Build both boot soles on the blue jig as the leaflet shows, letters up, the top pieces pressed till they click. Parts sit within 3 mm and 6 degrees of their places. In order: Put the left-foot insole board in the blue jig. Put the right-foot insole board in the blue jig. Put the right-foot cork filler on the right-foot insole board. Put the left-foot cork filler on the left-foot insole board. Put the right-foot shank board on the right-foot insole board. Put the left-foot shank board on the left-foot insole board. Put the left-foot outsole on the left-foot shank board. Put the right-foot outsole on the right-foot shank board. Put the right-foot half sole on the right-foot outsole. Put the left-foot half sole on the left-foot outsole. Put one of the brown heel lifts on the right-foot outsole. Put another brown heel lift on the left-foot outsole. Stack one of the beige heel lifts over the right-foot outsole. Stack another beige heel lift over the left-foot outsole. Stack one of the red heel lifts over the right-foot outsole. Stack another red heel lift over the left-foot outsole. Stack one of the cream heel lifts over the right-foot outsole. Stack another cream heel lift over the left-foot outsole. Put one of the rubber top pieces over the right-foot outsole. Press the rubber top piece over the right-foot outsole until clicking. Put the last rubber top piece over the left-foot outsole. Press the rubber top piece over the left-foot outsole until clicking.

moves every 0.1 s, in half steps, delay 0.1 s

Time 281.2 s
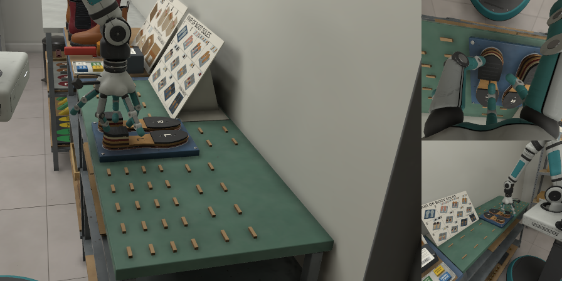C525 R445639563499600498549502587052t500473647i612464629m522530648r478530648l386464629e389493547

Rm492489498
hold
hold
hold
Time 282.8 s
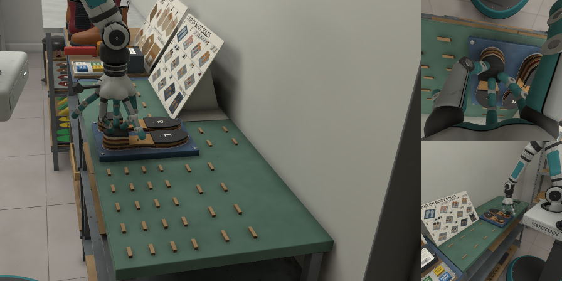C525 R446641563501600500549500587025t500480646i612464629m512516646r488516647l386463628e392494547

hold
hold
R497508497t500500499m500500499r500500499
R497492497t500500499m500500499r500500499l499500499
R497480497t500499500m501500500r500501500l499500500
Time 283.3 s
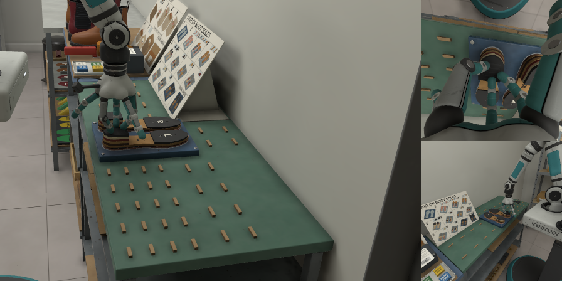C525 R446641563500600500549500587024t500480647i612464629m512516647r488516648l386463628e391494547

R497468497t500498500m502502500r498502500l501500500
R497458497500502500500t500495500i501500500m503505500r496505500l501500501
R496446501500504500500t500492500m505507500r495507500
R490432507500506500500t500490500m506509500r494508500
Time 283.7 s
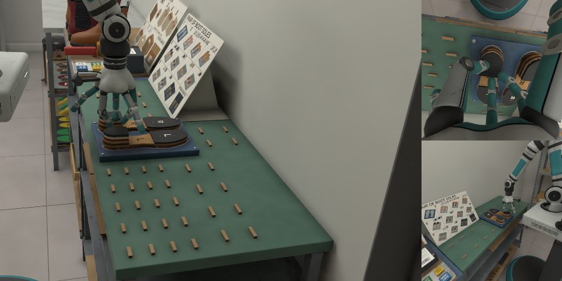C525 R445635563500600500549500587027t500478647i612464629m513517647r487517647l387464628e386492546

R480424514500508500500t500489500m507509500r493509500
R469432526500510500500t500489500m507510500r493510500
R459448536500510500500t500488500m507510500r493510500
R458470537501508501500t500488500m507510500r493510500
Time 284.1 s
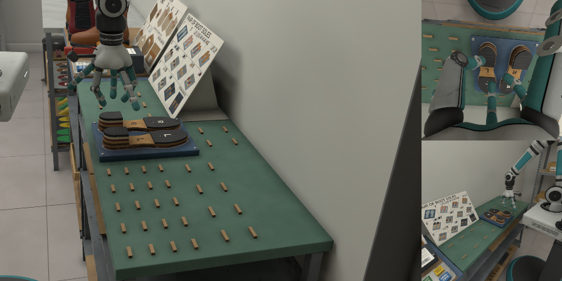C525 R442620567501600500554500584052t500465647i613464629m520527647r480527647l387464629e371489542

R464490532t500488500m507510500r493510500
R476506519501502501500t500489500m507510500r493510500
R489512509
R496508501500502500500
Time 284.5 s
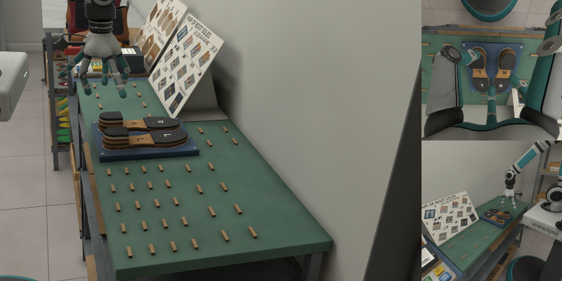C525 R434617574500600500557500582080t500451647i613464629m528538647r472538647l387464629e365488540

hold
R500500497r499501500
hold
hold
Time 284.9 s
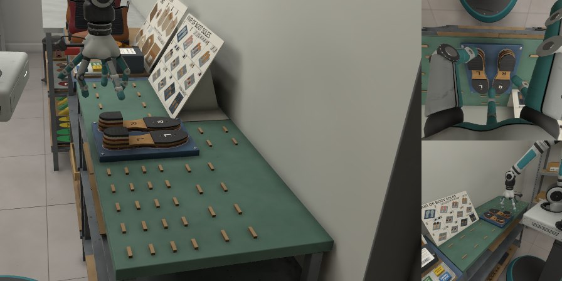C525 R434618574500600500558500582089t500447647i613464629m531542647r469542647l387464629e365488540

hold
hold
hold
hold
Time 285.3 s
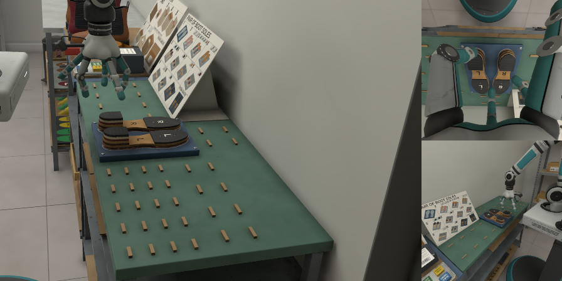C525 R434618574500600500558500582089t500447647i613464629m531542647r469543647l387464629e365488540

hold
hold
hold
hold
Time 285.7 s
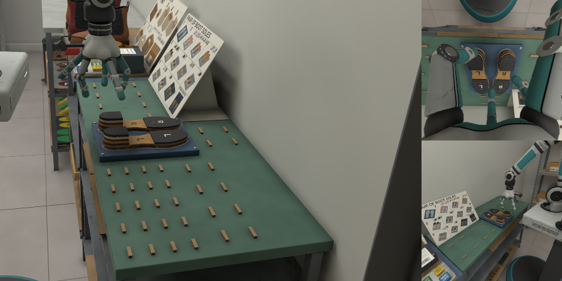C525 R434618574500600500558500582089t500447647i613464629m531542647r469543647l387464629e365488540

done
